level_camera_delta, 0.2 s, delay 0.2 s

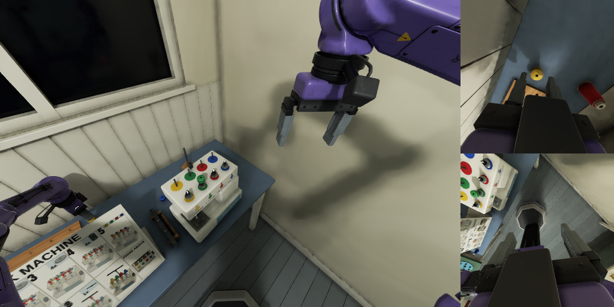R 160 199 261, 0 100 0, 100 0 3, 94. L -662 691 323, 0 100 0, 90 0 -44, 42. Base. Camera 1466, 0 68 73, 100 0 0

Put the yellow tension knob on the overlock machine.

R501500500 L498502501500499500500 B500500500
